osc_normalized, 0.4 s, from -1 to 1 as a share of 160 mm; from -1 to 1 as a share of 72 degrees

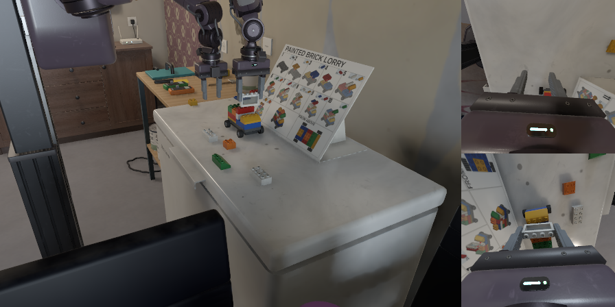R 536 -82 139, 0 0 -100, -100 10 0, 63. L 481 108 96, 0 0 -100, 100 -2 0, 44. Base. Camera 6 -997 475, 40 79 -46, 89 -45 0

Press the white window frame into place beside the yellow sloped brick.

[0.001, 0.075, -0.031, 0.000, -0.004, 0.056, 0.07, -0.001, -0.001, 0.000, 0.000, 0.000, 0.000, 0.19, 0.000, 0.000, 0.000]
